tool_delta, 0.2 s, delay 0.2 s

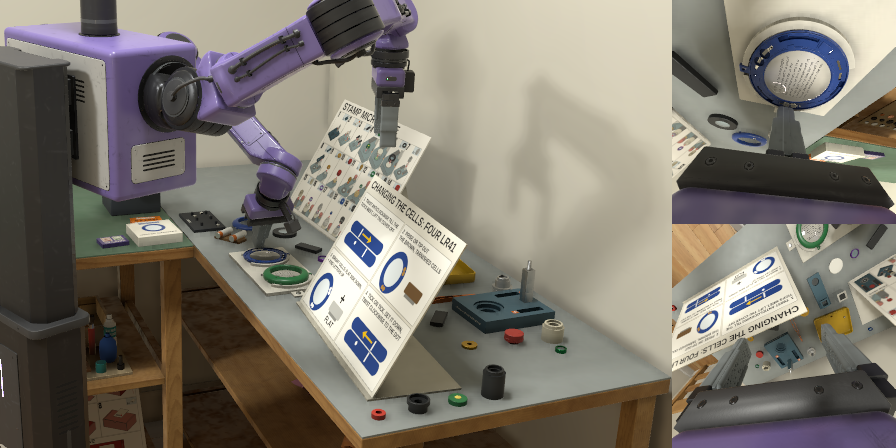R 103 405 1763, 0 100 0, -6 0 100, 94. L -140 706 2020, -23 87 44, -89 0 -45, 0. Base. Camera 742, 1 31 95, 100 -4 0

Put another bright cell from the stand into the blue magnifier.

R500500500 L496500494 B500500500
